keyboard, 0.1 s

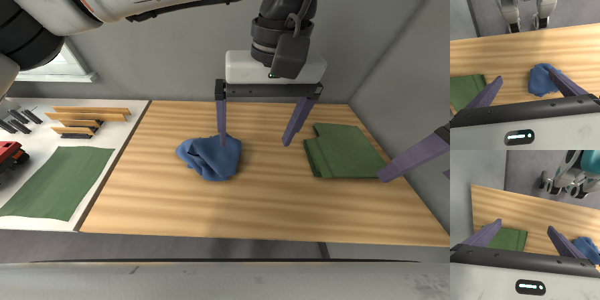R 387 264 144, 0 100 0, -100 0 0, 128. L 66 246 222, 0 100 0, -100 0 -1, 128. Base. Head 0 52. Camera 1326, 0 79 61, 100 0 0

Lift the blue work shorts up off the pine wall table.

L> a4 w5 q3
